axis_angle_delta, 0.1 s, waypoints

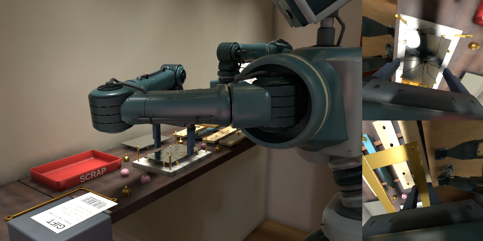R 341 -101 949, 0 0 -100, -100 -2 0, 25. L 397 110 894, 1 0 -100, 100 2 1, 110. Base. Camera -194 821 1191, 60 -76 -23, -79 -62 -2

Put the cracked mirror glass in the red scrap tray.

right position: 0.0 0.0 0.1; rotation: 0.06 0.33 0.94 0.8; gripper: 0.0
left position: 0.0 0.0 -0.8
base: 0.0 0.0 0.0
